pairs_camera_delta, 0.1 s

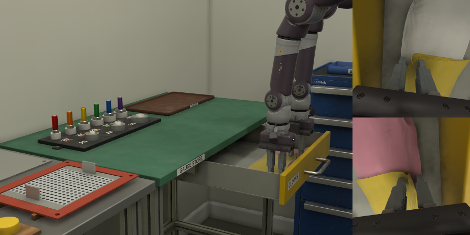R 407 122 1620, 0 97 24, 86 12 -50, 22. L 303 164 1447, 2 97 23, -86 -10 50, 22. Base. Camera 1262, -1 -97 -23

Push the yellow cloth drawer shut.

R: position x=+9 y=-2 z=-6 | L: position x=+9 y=-2 z=-6 rotation rx=+0.0 ry=+0.0 rz=+0.0 | base forward=+0 left=+0 turn_left=+0.0
